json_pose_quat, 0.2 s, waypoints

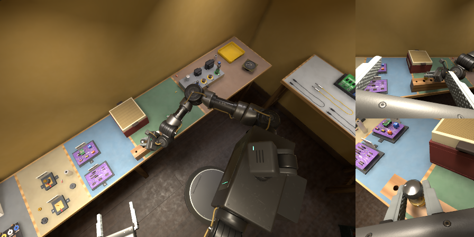R 642 36 155, 73 25 -64, 33 -94 0, 27. L 468 379 511, 73 -64 -25, -67 -75 -3, 110. Base. Camera 280 246 1279, 20 -37 -91, -88 -47 1
{"right": {"position": [0.642, 0.036, 0.155], "rotation": [0.070, -0.892, -0.151, -0.421], "gripper": 0.027}, "left": {"position": [0.468, 0.379, 0.511], "rotation": [0.209, 0.735, -0.289, 0.577], "gripper": 0.110}, "base": [0.000, 0.000, 0.000]}

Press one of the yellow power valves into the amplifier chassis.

{"right": {"position": [0.646, -0.013, 0.174], "rotation": [0.059, -0.896, -0.128, -0.422], "gripper": 0.001}, "left": {"position": [0.468, 0.378, 0.511]}}
